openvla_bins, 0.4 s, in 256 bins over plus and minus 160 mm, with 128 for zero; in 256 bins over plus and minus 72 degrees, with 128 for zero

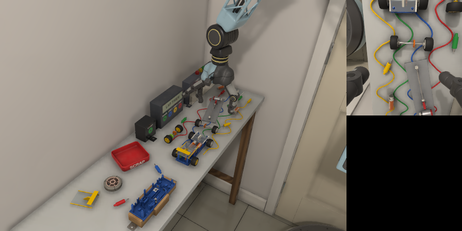R 166 -47 1130, 0 82 58, -82 -33 47, 110, tips 0 -67 176, 30 125 157, 0 66 178, -30 125 157. Camera 730, 1 -81 -58

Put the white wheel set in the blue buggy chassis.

106 157 131 127 128 129 184 128 128 128 128 128 128 128 128 128 128 128 128
